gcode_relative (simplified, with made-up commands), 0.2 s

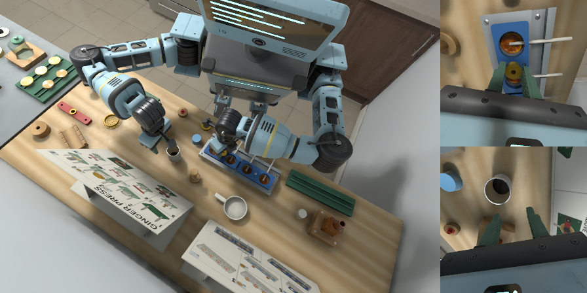R 406 -277 103, 0 0 -100, 94 -33 0, 46. L 362 -45 64, 1 0 -100, -78 62 0, 29. Base. Camera 752 -49 888, -45 -1 -89, -19 98 8

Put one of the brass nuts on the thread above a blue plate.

T2 G91 G1 X-0.1 Y0.0 Z-2.7 A0.0 B0.0 C0.0 S0.0
